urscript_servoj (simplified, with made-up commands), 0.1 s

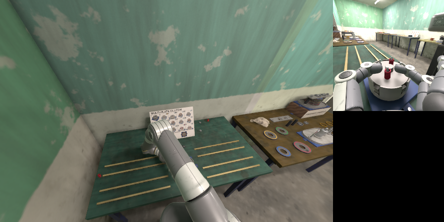R joints -31 72 5 85 -93 138 -153, 437 58 91, -33 -94 -4, -94 33 0, 28, tips 0 -27 158, 30 124 157, 0 25 160, -30 123 158. Torso joints 804. Base. Camera 26 159 865, 78 2 -63, 3 -100 0
servoj([-0.5355, 1.2631, 0.0828, 1.4898, -1.6282, 2.4069, -2.6759])
rq_move(208)
set_thumb([0.000, -0.027, 0.158])
set_index([0.030, 0.124, 0.157])
set_middle([0.000, 0.025, 0.160])
set_ring([-0.030, 0.123, 0.158])
set_torso([0.804])
set_base([0.000, 0.000, 0.0000])

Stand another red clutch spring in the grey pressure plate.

servoj([-0.5402, 1.1863, 0.1276, 1.5185, -1.6197, 2.4253, -2.6752])
set_ring([-0.030, 0.125, 0.157])
set_torso([0.803])
set_base([0.000, 0.000, 0.0004])
